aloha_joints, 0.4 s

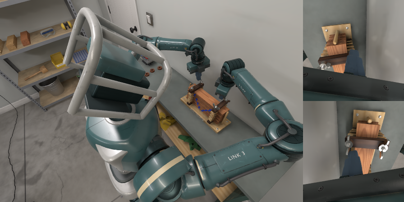R joints 107 22 -99 88 -81 81 137, 514 -52 177, 16 7 -99, -94 -30 -17, 0. L joints 102 32 -94 89 -85 85 129, 528 124 176, 15 -7 -99, 94 -30 17, 0. Torso joints 410. Base. Camera 6 -294 750, 27 59 -76, 84 -53 -11
[1.782, 0.566, -1.633, 1.554, -1.479, 1.480, 2.245, 0.00, 1.860, 0.386, -1.728, 1.527, -1.413, 1.411, 2.387, 0.00, 0.410, 0.000, 0.000, 0.000]

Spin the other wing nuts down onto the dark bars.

[1.768, 0.413, -1.630, 1.397, -1.487, 1.476, 2.243, 0.00, 1.829, 0.374, -1.725, 1.357, -1.413, 1.417, 2.230, 0.00, 0.410, 0.000, 0.000, 0.000]
